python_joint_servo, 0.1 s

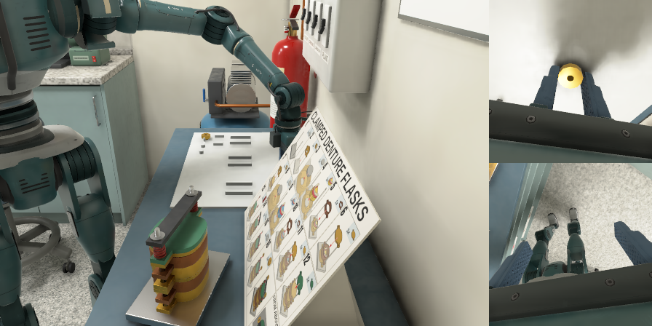R joints 119 47 -94 114 -65 97 -112, 378 -176 1225, 0 0 -100, 0 -100 0, 110. L joints 52 78 -82 76 -90 59 63, 382 553 868, 2 -1 -100, 91 -42 2, 30. Torso joints 502. Base. Camera 1038 -150 1347, -69 58 -43, 65 76 0
right.servo_j([2.080, 0.823, -1.648, 1.986, -1.133, 1.701, -1.963])
right.gripper.move(0.110)
left.servo_j([0.908, 1.353, -1.428, 1.327, -1.568, 1.029, 1.092])
left.gripper.move(0.030)
torso.move(0.502)
base.move(0.000, 0.000, 0.000)

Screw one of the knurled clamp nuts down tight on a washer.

left.servo_j([0.910, 1.355, -1.428, 1.329, -1.569, 1.032, 1.093])
left.gripper.move(0.001)
